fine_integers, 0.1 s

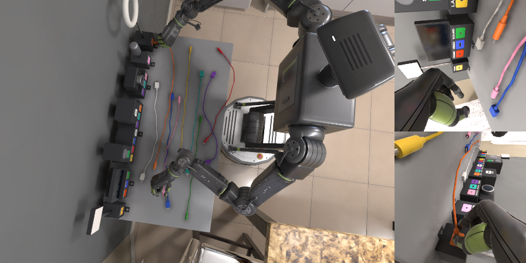R 645 -263 47, 79 2 -61, -1 100 2, 0, tips 13 37 124, 16 58 126, 7 45 63, -10 43 56, -22 42 51. L 506 457 86, -10 81 -58, -99 -14 -2, 8, tips 15 -30 124, 15 -63 125, 6 -44 74, -10 -40 66, -21 -39 59. Base. Camera 373 306 1131, 2 -14 -99, -99 -14 1
64542,-26321,4704,-3,22226,321,0,1350,3673,12412,1630,5827,12627,665,4503,6304,-1015,4252,5636,-2205,4205,5095,50573,45711,8634,-17782,15347,8983,816,1493,-3011,12433,1532,-6293,12540,648,-4361,7398,-995,-4021,6604,-2097,-3865,5915,0,0,0

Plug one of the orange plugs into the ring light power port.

64552,-26316,4688,-4,22234,327,0,1390,4588,12123,1717,4822,12303,660,4446,6355,-1025,4254,5683,-2149,4156,5131,50227,46009,6844,-17888,15195,9076,796,1507,-3016,12450,1498,-6305,12532,643,-4418,7334,-999,-4022,6598,-2154,-3862,5875,-2,5,-2
